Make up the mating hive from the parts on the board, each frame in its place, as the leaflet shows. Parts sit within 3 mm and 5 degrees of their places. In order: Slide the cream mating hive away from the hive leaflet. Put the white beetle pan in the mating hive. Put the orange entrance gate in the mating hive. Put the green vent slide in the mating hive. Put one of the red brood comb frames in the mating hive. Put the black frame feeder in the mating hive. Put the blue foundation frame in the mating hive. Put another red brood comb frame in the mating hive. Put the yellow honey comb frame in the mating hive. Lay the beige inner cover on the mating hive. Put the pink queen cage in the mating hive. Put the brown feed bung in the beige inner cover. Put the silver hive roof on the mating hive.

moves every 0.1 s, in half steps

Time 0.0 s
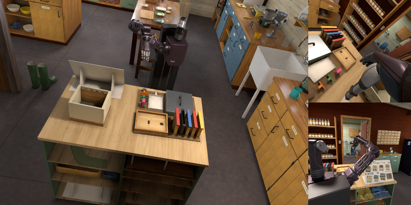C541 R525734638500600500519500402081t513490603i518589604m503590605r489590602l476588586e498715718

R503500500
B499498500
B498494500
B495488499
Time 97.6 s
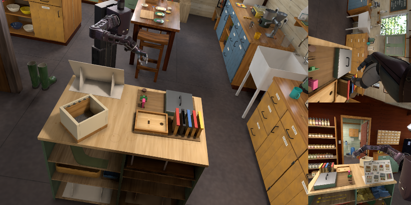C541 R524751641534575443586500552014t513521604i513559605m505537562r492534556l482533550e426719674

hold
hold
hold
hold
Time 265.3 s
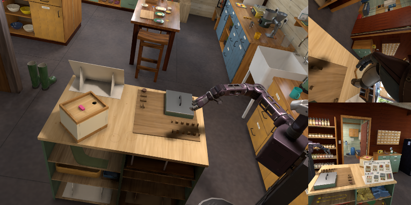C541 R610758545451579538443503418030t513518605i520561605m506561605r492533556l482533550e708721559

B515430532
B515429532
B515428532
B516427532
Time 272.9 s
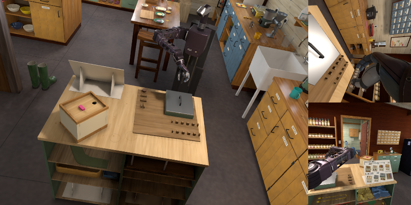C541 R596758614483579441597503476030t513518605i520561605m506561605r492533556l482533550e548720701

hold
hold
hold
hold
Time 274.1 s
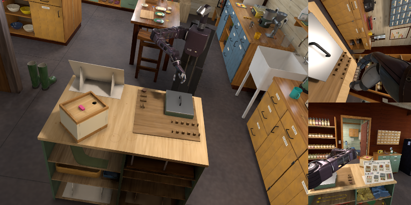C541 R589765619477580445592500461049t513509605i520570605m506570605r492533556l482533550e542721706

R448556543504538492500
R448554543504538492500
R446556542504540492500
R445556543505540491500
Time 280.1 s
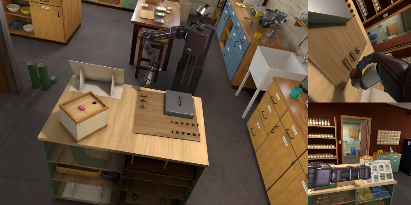C541 R535806655466594496500495400031t513517604i520560605m505561605r492535547l482535543e525746740

R503414500e492460509
R503438500
R503466500
R503486500
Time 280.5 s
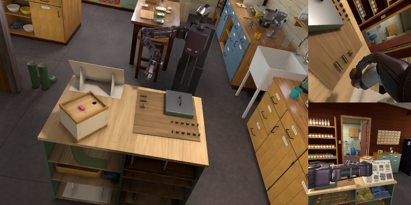C541 R535793656466594496500495400031t513517604i520560605m505561605r491536547l481535543e524739742

hold
hold
hold
B500499501
B500495505
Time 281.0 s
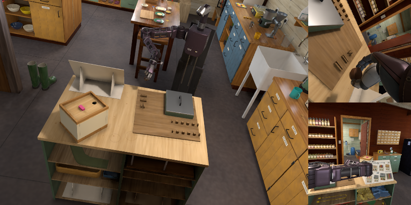C541 R535793656466594496500496400031t513517604i520560605m505561605r491536547l481535543e524739741

B499489512
B499482519
B499476525
B499470531
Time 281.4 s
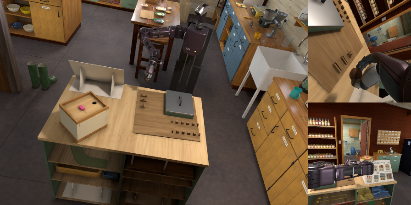C541 R534793653466594494505496400031t513517604i520560605m505561605r491536547l481535543e519739739

B499464537
B499459542
B499455547
B499451551
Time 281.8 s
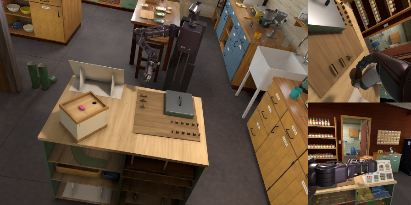C541 R532793648467594490517496401031t513517604i520560605m505561605r491536547l481535543e507739731

B499446556
Rt500513498 B499442560
B499439563
B499438564
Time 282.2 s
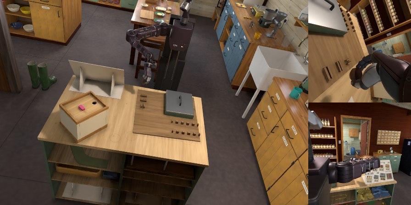C541 R531793641469594485531496405031t513516604i520560605m505561605r491536547l481535543e492739717

B500436567
B500435569
B500433570
B500434568
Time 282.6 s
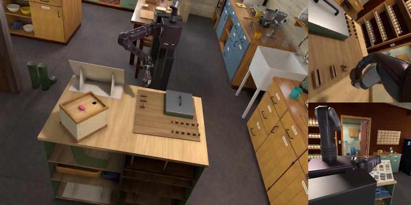C541 R531793630472594479551496414031t512516605i520559605m505561605r491536547l481535543e477739699

B500434568
B499435567
B499437566
B500440562
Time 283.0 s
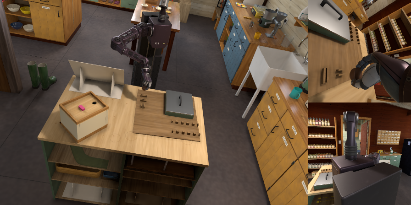C541 R532793621477594474566496425031t512516605i520559605m505561605r491536547l481535543e467739678

B500442560
B499445557
B499450553
B499454548
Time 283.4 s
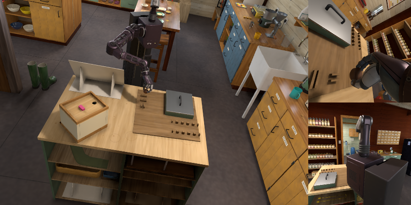C541 R535793613482594471578496437031t512516605i520559605m505561605r491536547l481535543e461739658

B499460542
B499464538
B499469532
B499475525
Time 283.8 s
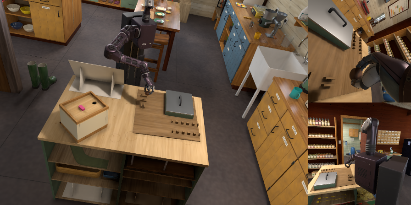C541 R538793608485594469584496446031t512516605i520559605m505561605r491536547l481535543e460739645

B499482519
B499488513
B499494507
hold
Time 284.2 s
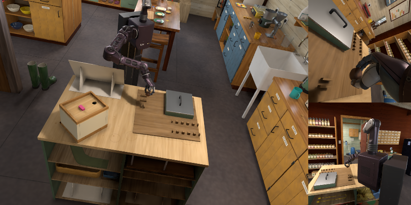C541 R539793607486594468586496450031t512516605i520559605m505561605r491536547l481535543e459739640

hold
hold
hold
R498476501
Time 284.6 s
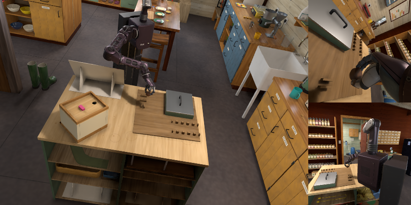C541 R539793607486594468586496450031t512516605i520559605m505561605r491536547l481535543e459739640

R494456499500502500500
R468450485500508500500
R434462468498516501500
R410472453498522501500
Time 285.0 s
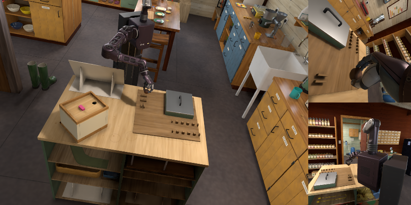C541 R533785603484594469584496445031t512516605i520559605m505561605r491536547l481535542e454736642

R401480448500524500500
R397484446500524500500
R397482446498524501500
R398482447498524501500
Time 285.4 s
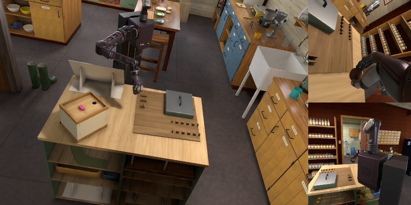C541 R512781592480594472573495432031t512516605i520559605m505561605r491536547l481535543e443734647

R400482446498526501500t502514497i500494498m499493497
R400484446500526503500
R400484446500524503500
R398484447498524501500
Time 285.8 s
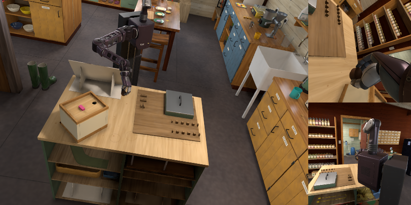C541 R491778580474593476561496421031t513516605i520559605m504560605r491536547l481535543e437733652

R398482447498526501500
R400482446498526501500e492490506
R400482446498524501500
R399482445498524501500
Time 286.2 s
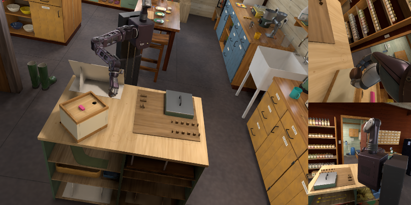C541 R470774569470593480546496411031t514516605i520559605m504560605r491536547l481535542e435731653

R399484445498524501500
R403492447498524501500
R413502454498522501500t500514497m500494499
R441522470497516502500
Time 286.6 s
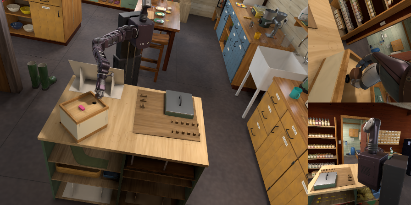C541 R450773558467593486531496405031t513516605i520559605m504560605r491536547l481535542e438732650

R473534485
R493528498
hold
hold
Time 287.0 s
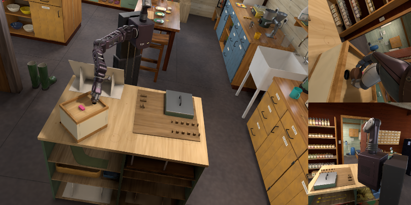C541 R446778556466593485528495404031t513517604i520559605m504561605r491536547l481535542e440733649

hold
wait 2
R505498504
hold
hold
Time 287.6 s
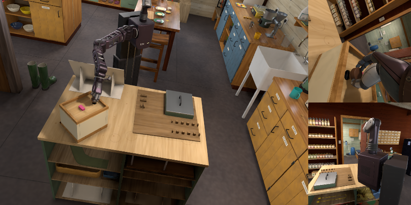C541 R447778556466593485528495404031t513517604i520559605m504561605r491536547l481535542e440733649

hold
R502510503502500499500
R504520505502500496500
R505516504502500496500
hold
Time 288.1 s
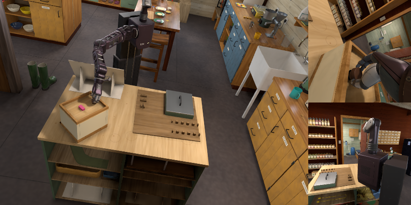C541 R447781556468594486527496404031t513517604i520559605m504561605r491536547l481535542e440734649

R502498503
hold
Rt500513498m500493498
R501502502
R501506502
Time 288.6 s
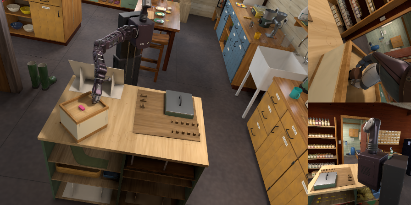C541 R447781556468594486527496404031t513516605i520559605m504561605r491536547l481535542e440734649

R502508503
R501508504499500498500
R501508504
R500510503
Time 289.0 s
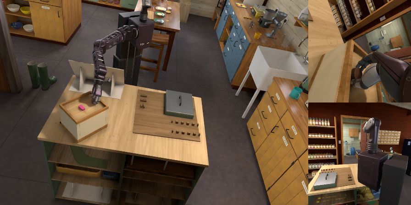C541 R447783556469594486527495404031t512516605i520559605m504561605r491536547l481535542e440735649

R501508502
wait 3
Rt501507499i500497500m500496499
Rt501500500i500499500m500499500
Rt500498500i500502500m500502500
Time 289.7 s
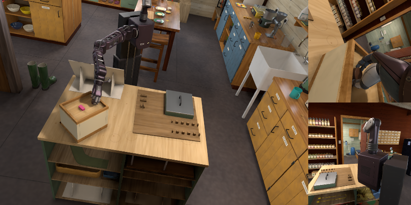C541 R447784556469594486527495404032t512516605i521559605m504561605r491536547l481535542e440735649

Rt500496500i500504500m500504500
Rt500493500i500509500m500508500r500500501l500500501
Rr500498505l501498503
Ri499507500m501504499r500499504l500499503
